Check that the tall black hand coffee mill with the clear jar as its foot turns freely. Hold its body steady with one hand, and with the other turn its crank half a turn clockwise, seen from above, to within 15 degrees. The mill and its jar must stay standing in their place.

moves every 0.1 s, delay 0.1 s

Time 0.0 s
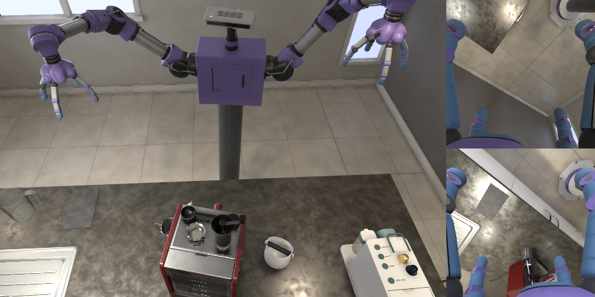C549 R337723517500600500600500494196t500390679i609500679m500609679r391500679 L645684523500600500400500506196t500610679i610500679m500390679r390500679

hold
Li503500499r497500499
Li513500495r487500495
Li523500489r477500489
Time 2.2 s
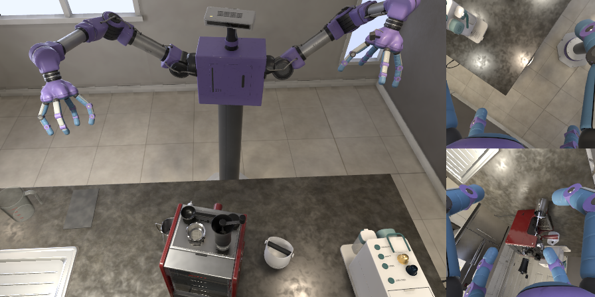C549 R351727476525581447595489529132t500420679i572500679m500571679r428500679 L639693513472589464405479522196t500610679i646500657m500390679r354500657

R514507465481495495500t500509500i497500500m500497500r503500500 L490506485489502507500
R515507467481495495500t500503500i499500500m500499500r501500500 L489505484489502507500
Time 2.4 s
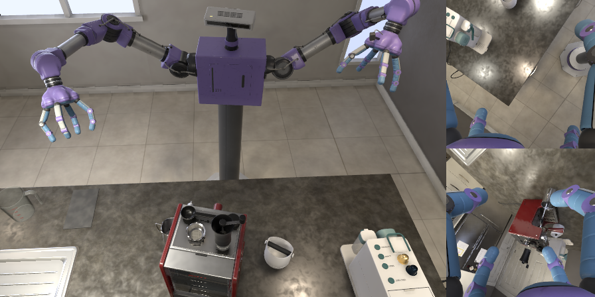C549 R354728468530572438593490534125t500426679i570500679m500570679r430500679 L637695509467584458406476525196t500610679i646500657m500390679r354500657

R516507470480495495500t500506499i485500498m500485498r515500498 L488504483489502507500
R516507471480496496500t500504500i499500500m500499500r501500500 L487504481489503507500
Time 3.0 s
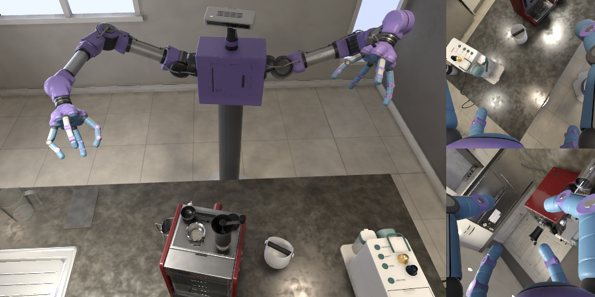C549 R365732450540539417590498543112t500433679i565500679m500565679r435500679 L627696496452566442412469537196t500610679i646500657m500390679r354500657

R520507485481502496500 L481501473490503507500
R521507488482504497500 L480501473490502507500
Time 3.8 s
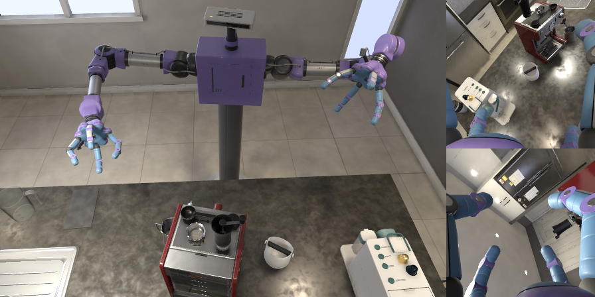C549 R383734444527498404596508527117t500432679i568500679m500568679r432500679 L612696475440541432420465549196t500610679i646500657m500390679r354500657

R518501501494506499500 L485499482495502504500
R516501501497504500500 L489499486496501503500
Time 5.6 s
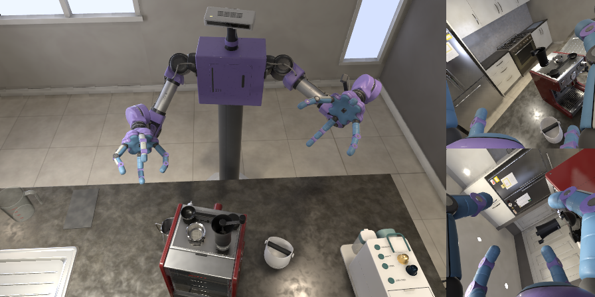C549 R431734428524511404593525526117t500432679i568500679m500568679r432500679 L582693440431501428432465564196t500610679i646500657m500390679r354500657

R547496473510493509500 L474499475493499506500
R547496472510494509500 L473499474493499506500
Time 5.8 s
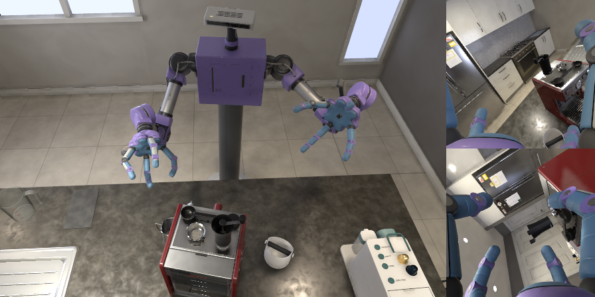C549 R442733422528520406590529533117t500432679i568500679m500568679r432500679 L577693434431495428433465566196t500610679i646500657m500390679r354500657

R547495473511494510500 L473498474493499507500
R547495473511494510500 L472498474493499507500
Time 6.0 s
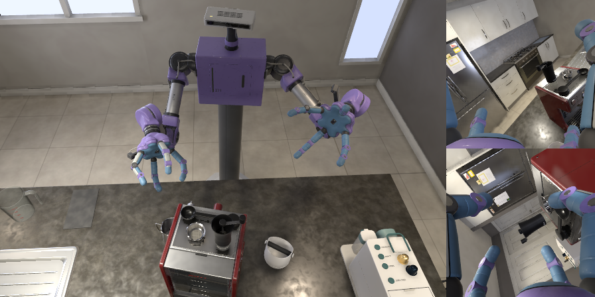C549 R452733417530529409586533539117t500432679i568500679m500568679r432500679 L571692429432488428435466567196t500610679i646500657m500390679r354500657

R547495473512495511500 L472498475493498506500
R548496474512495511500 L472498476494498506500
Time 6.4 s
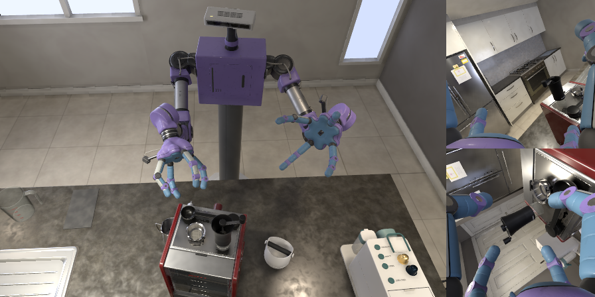C549 R473732406531549419576538552117t500432679i568500679m500568679r432500679 L559691418435475428436466569196t500610679i646500657m500390679r354500657

R546496477511497511500 L472499477495497506500
R542497480511498511500 L475498479496497505500
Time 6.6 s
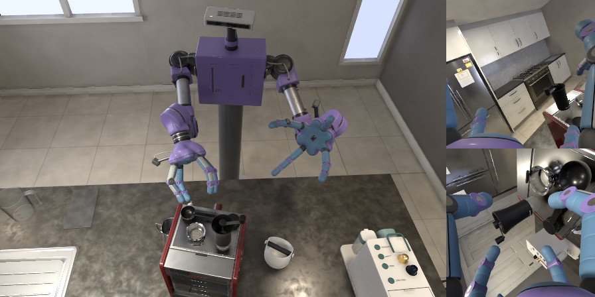C549 R486731400528560425570541559117t500432679i568500679m500568679r432500679 L552691412439469427436466569196t500610679i646500657m500390679r354500657

R532499485508499509500 L479498483497497504500
R517500492504500505500 L488499491
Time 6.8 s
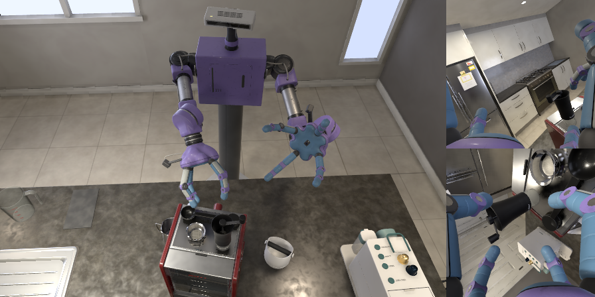C549 R491731398525565429567541562117t500432679i568500679m500568679r432500679 L549690409441466427435466568196t500610679i646500657m500390679r354500657

hold
hold
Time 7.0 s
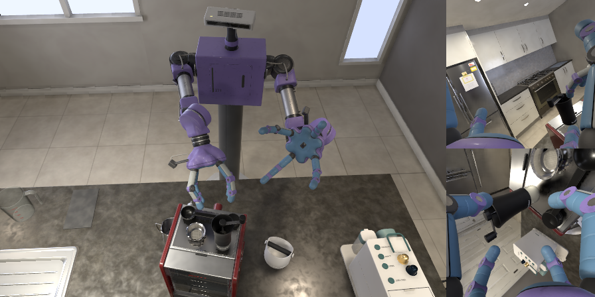C549 R493731398524567429566542562117t500432679i568500679m500568679r432500679 L548690408441466427435466568196t500610679i646500657m500390679r354500657

hold
hold
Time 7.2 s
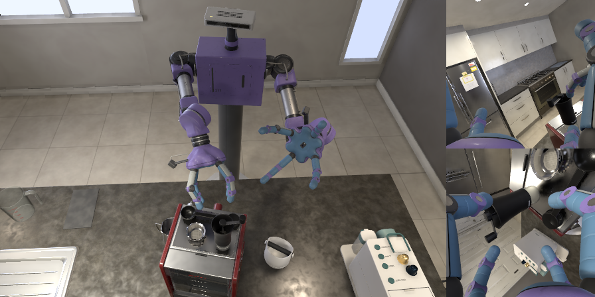C549 R492731398524566429567542562117t500432679i568500679m500568679r432500679 L548690408441466427435466568196t500610679i646500657m500390679r354500657

hold
R498500499
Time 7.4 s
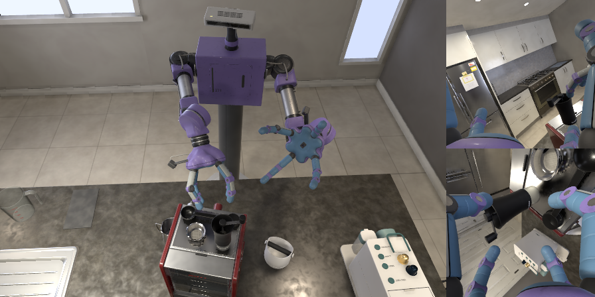C549 R492731398524566429567542562117t500432679i568500679m500568679r432500679 L548690408441466427435466568196t500610679i646500657m500390679r354500657

hold
hold
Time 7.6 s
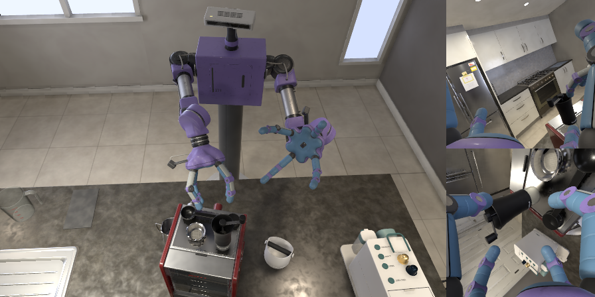C549 R492731397524566429567542562117t500432679i568500679m500568679r432500679 L548690408441466427435466568196t500610679i646500657m500390679r354500657

hold
R505514490 L498500491
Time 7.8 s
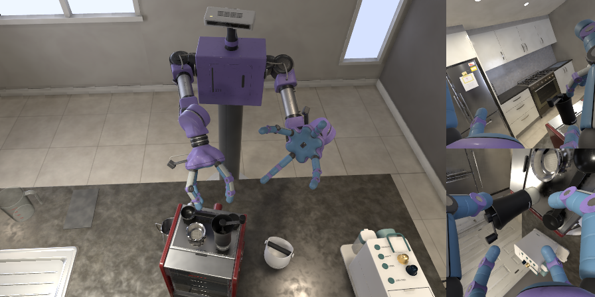C549 R492731398524566429567542562117t500432679i568500679m500568679r432500679 L548690408441466427435466568196t500610679i646500657m500390679r354500657

R509528480t500501500i498500500m500498500r502500500 L495500482499499500500
R510533476i499500500m500499500r501500500 L493501478499498500500
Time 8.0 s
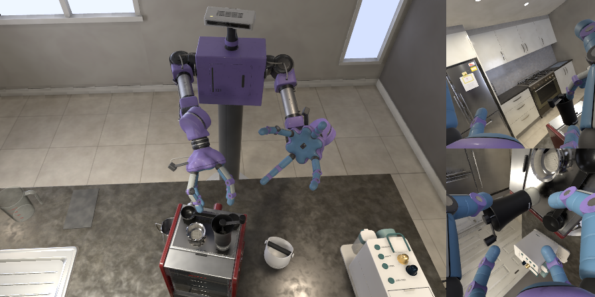C549 R494737394524567429567541562117t500432679i568500679m500568679r432500679 L547690404441465427435466568196t500610679i646500657m500390679r354500657

R509527479 L493502481500498499500
R508520482t500504500i495500499m500495499r505500499 L494500484
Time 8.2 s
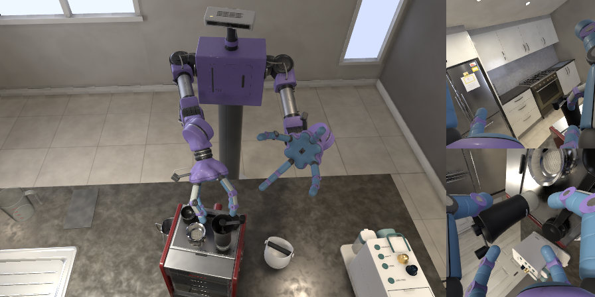C549 R495743389524567429567541562116t500432679i567500679m500567679r433500679 L545690400442465426434467567196t500610679i646500657m500390679r354500657

R506517484t500504500i496500500m500496500r504500500 L495501483500498499500
R504512487t500503500i496500500m500495500r505500500 L494501484
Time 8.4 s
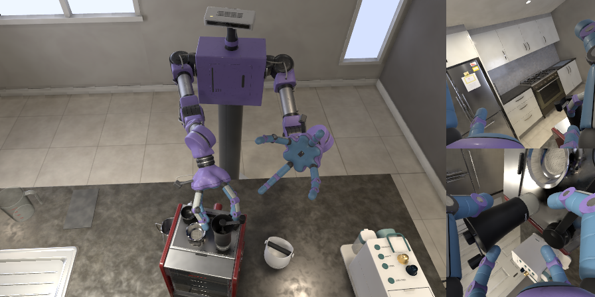C549 R497746385524567430567541562110t500435679i564500679m500564679r436500679 L545690396443466425433467566196t500610679i646500657m500390679r354500657

R503507492t500504500i496500500m500496500r504500500 L493501486499498500500
R502504495t500512500i488500500m500488500r512500500 L493501487
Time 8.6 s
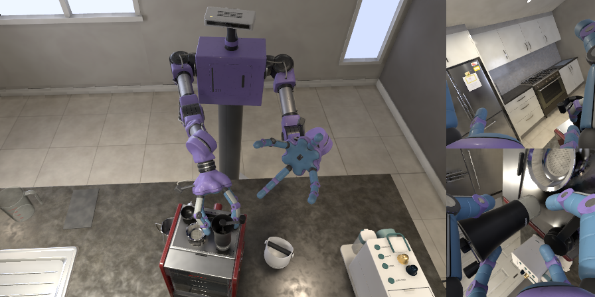C549 R498748384524566429567541562107t500436679i563500679m500562679r438500679 L543690394444465425432468566196t500610679i646500657m500390679r354500657

R501502497500500500500t500512500i488500500m500488500r512500500 L493501488
Rt500512500i488500500m500488500r512500500 L493500490500498499500
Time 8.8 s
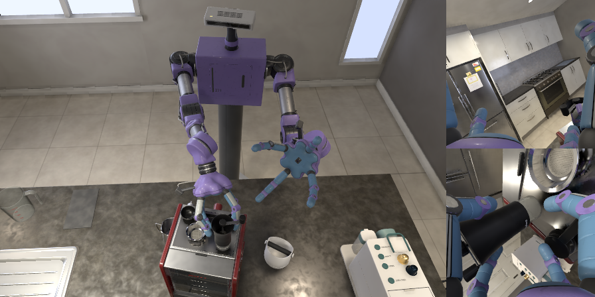C549 R498749383524567429567541562090t500445679i555500679m500555679r445500679 L542691391444465425432468566196t500610679i646500657m500390679r354500657

Rt500512500i488500500m500488500r499500500 L494501490
Rt500501499i499500499m500499499r502499499 L494501491
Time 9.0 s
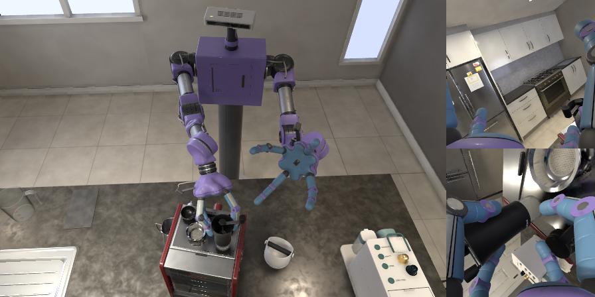C549 R498748383524566429567542562080t500449679i549500679m500549679r447501679 L540691389445466424430469565196t500610679i646500657m500390679r354500657

Rt500502499i497500499m500497499r508498498 L494501492500499500500
R501501500t500504497i495500497m500495497r515498496 L494501493
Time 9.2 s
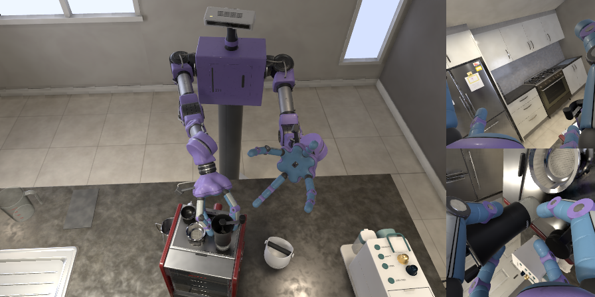C549 R498749383524567429567542562079t500449679i548500678m500547678r446501679 L539691387445466424430469564196t500610679i646500657m500390679r354500657

Rt500507498i492500497m500492497 L494501494499498499500
Rt500509498i492500498m500492498r514499497 L494501494
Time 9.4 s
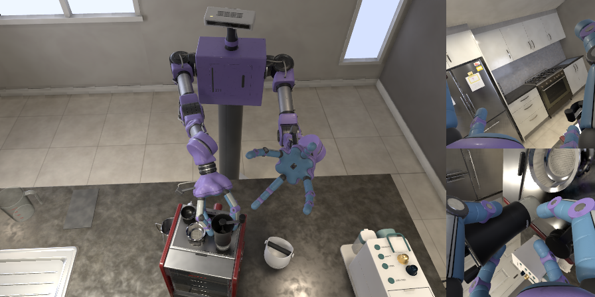C549 R498748383524566429567542562074t500450678i543500676m500543676r449502678 L538691386446465423429470564196t500610679i646500657m500390679r354500657

R499501499r513497497 L494501495500499500500
Rr513496497 L494501496500499500500
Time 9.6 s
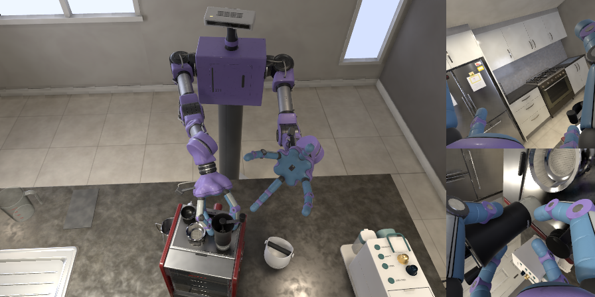C549 R498748383524566429567542562068t500451678i539500676m500539676r449504678 L537691384446465423429470563196t500610679i646500657m500390679r354500657

R499502499r513494497 L494502496
R499502499 L494502497500499500500
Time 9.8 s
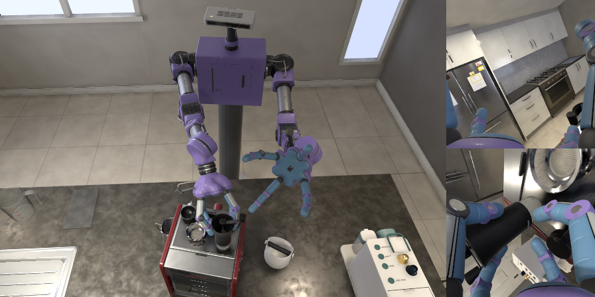C549 R498748382524566429567541562068t500451678i539500676m500538676r449504678 L535692384447465423428470563196t500610679i646500657m500390679r354500657

R499501499 L495501498500499500500
R499501499 L496501498
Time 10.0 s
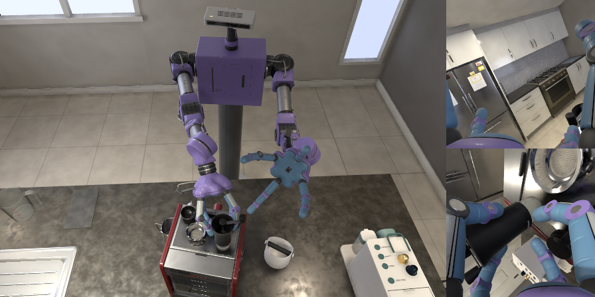C549 R498748382524566429567541562067t500451678i538500676m500538676r449503678 L534692383447465422428470562196t500610679i646500657m500390679r354500657

L496501498500499499500
R499501499 L496501499
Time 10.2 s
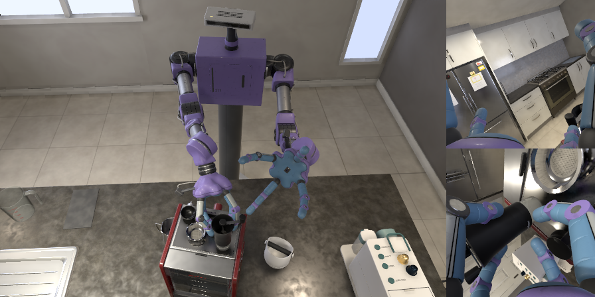C549 R498748382524566429567541562067t500451678i538500676m500538676r449503678 L533692383448466422427471562196t500610679i646500657m500390679r354500657

L497500499
R499501499
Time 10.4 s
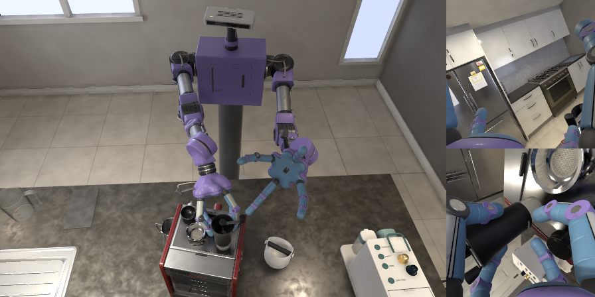C549 R498748382524566429567541562067t500452678i538500676m500538676r449503678 L533692383448466422427471562196t500610679i646500657m500390679r354500657

hold
Rt500507498r513493497
hold
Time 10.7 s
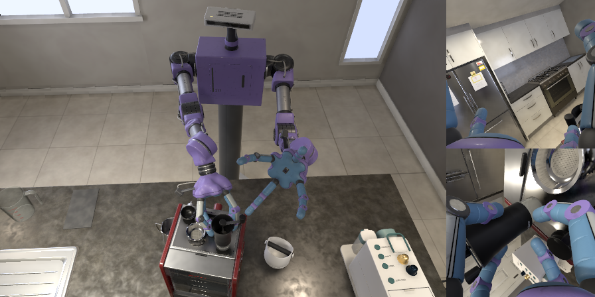C549 R498748382524566429567542562067t500452678i538500676m500538676r449503678 L533692382448466422427471562196t500610679i646500657m500390679r354500657

L499501499
L497501494499498501500
L495500488499497501500
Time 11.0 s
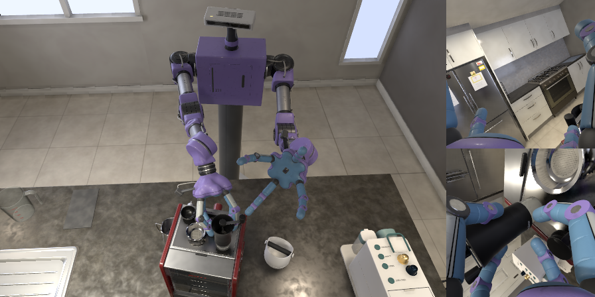C549 R498748382524566429567542562067t500452678i538500676m500538676r449503678 L532692382449465422426471561196t500610679i646500657m500390679r354500657

L495501484499496501500
R499501499 L498500483499495501500r501500501
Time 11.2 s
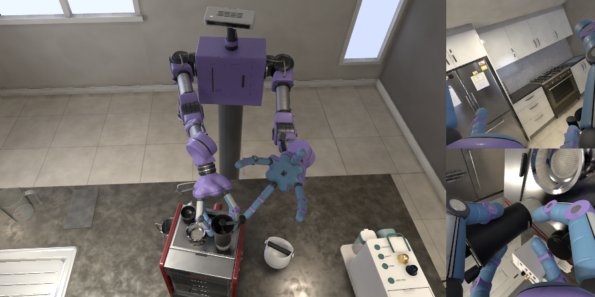C549 R497748382524566429567542562067t500452678i538500676m500538676r449503678 L531692378451464421425471559196t500610679i646500657m500390679r354500657

L496501482499494501500
L492501482499494501500
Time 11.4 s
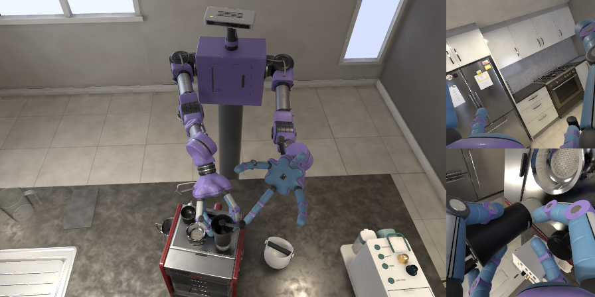C549 R498748382524566429567541562067t500452678i538500676m500538676r449503678 L531692374454463419423471557196t500610679i646500657m500390679r354500658

L488501482499495500500
Rr513492497 L486501482500496500500r501501501
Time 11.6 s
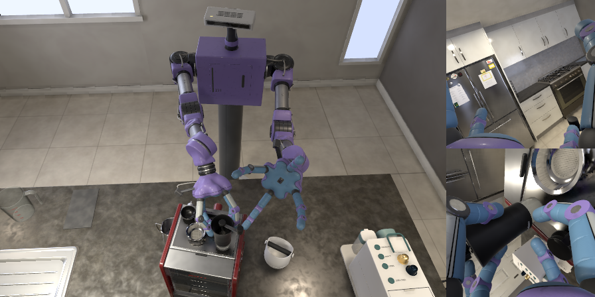C549 R497748382524566429567541562067t500452678i538500676m500538676r449503678 L529693371457463418421471554196t500610679i646500657m500390679r355500658

L482500484500497500500r499501499
L480500486500497500500r499500499
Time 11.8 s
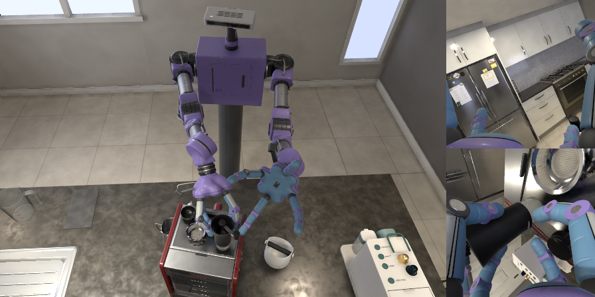C549 R498748382524566429567541562067t500452678i538500676m500538676r449503678 L525693367459462417420472553196t500610679i646500657m500390679r355500658

L478500489
L477500491501499500500
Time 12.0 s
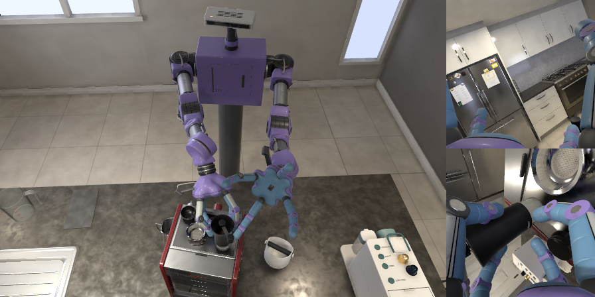C549 R498748382524566429567541562067t500452678i538500676m500538676r449503678 L521693365460462416419472551196t500610679i646500657m500390679r355500658

L477499494
L476499497502500499500
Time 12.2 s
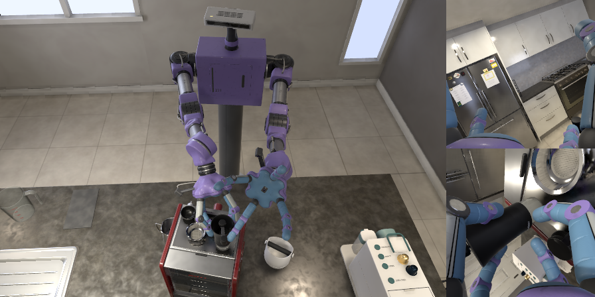C549 R498748382524566429567541562067t500452678i538500676m500538676r449503678 L516692363460463416419472551196t500610679i646500657m500390679r355500659

L477500500502501499500
L478499502502503499500
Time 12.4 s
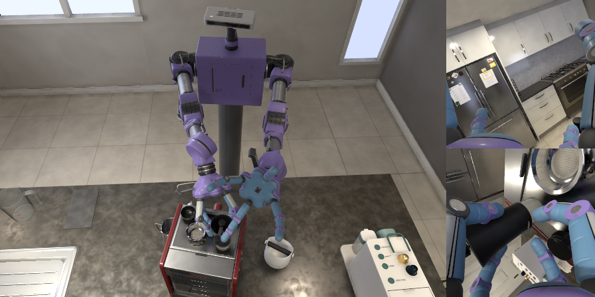C549 R498748382524566429567542562067t500452678i538500676m500538676r449503678 L511692363460464416419472551196t500610679i646500657m500390679r355500659

L481500504502503498500
L483498506502503498500
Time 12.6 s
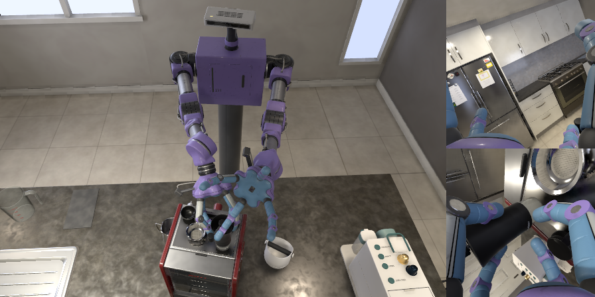C549 R498748382524566429567541562067t500452678i538500676m500538676r449503678 L507692364457466416420472552196t500610679i646500657m500390679r355500659

L484498507502504498500
L487499507502504498500
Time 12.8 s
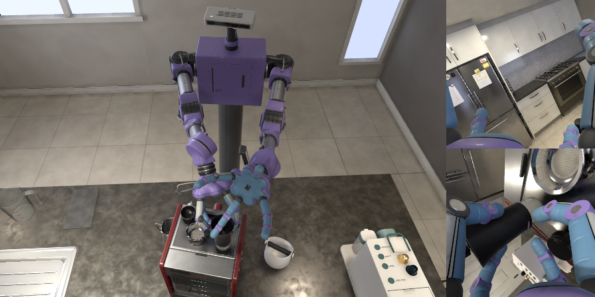C549 R497748382524566429567541562067t500452678i538500676m500538676r449503678 L503692365455468417421472554196t500610679i646500657m500390679r355500659

L491500507502504499500
L494500506502503499500r498501498
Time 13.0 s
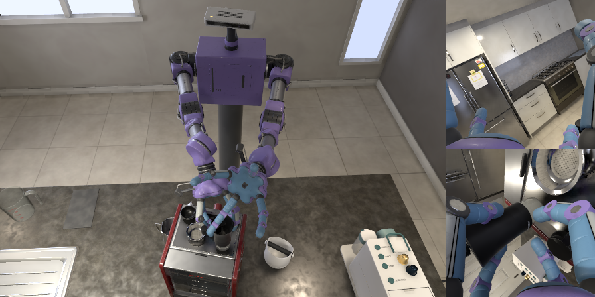C549 R497748382524566429567541562067t500452678i538500676m500538676r449503678 L501692367452470418422472556196t500610679i646500657m500390679r355500659

L496500504501502499500
L497500502501502499500r497501497
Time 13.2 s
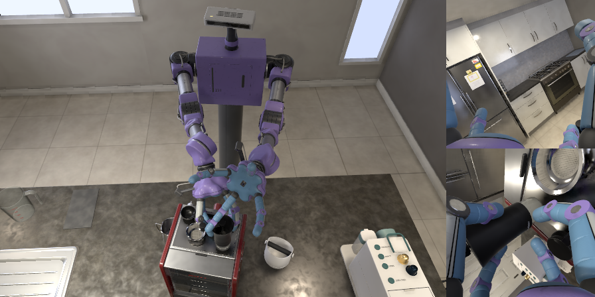C549 R497748382524566429567541562067t500452678i538500676m500538676r449503678 L500692368451471418422473557196t500610679i646500657m500390679r355500659

Lr498500498
L500499500r497500497
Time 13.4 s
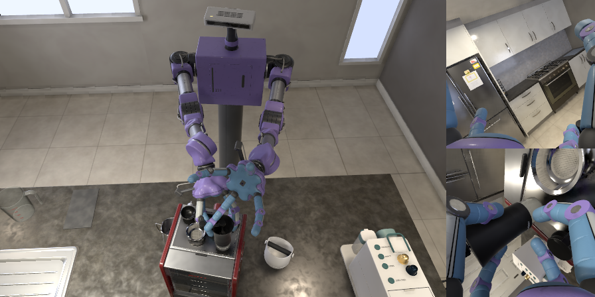C549 R497748382524566429567541562067t500452678i538500676m500538676r449503678 L500692368450472418423472557196t500610679i646500657m500390679r355500659

hold
hold
R500501501t500505499r510496498 L503496498
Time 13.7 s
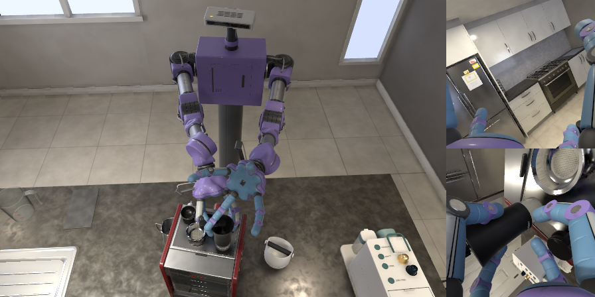C549 R497748382524566429567542562067t500452678i538500676m500538676r449503678 L500692368449472419423472557196t500610679i646500657m500390679r355500659

Rt500502500r503498500 L507491496
R501501502t500499500i501500500m500501500r499500500 L511484498
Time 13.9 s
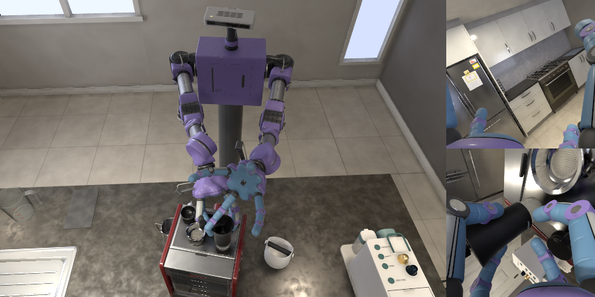C549 R498748382524566429567541562067t500451679i538500676m500538676r448503679 L501690367450471419423472557196t500610679i646500657m500390679r355500659

R501501502t500497500i504500500m500504500r497500500 L514480502
R501501502t500495499i506500500m500506500r496499499 L520479506
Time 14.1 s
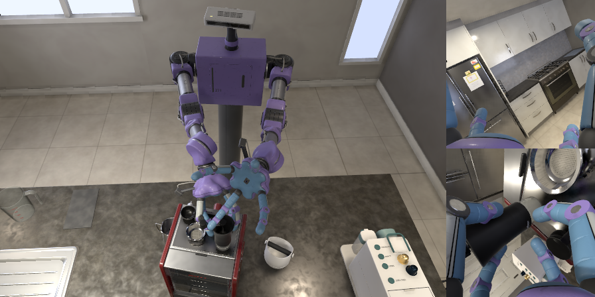C549 R498749383524566429567541562070t500449679i539500676m500539676r446503679 L504686368450471419423472557196t500610679i646500657m500390679r355500659

Rt500499500i507500501m500507501r499499500 L528480509
R501499502t500493500i513500502m500513502r493498500 L536485512
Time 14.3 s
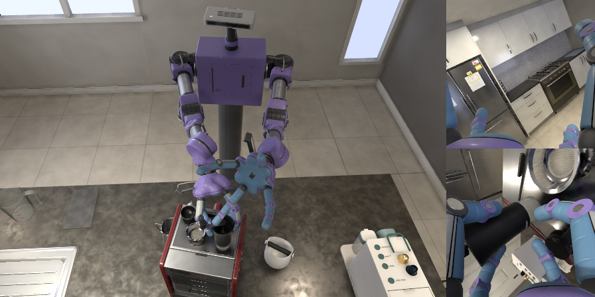C549 R498749383524567429567541562077t500447678i543500676m500543676r445503678 L509681370450472418423472557196t500610679i646500657m500390679r355500659

R500497503t500484501i523500503m500523503r484498501 L541489515
R499495504i521500502m500521502r487498500 L544494517
